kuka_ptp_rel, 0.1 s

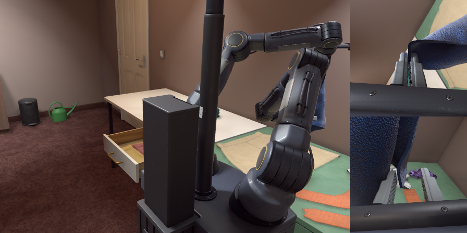R joints -39 59 6 94 -111 82 111, 579 20 1105, 90 -40 -19, -31 -87 39, 36. L joints -24 44 36 59 -92 92 -11, 615 41 1331, 71 43 -56, -48 -29 -83, 3. Torso joints 591. Base. Camera -522 -544 1491, 54 77 -33, 82 -57 2

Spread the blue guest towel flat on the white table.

L: GRIP(0.7)
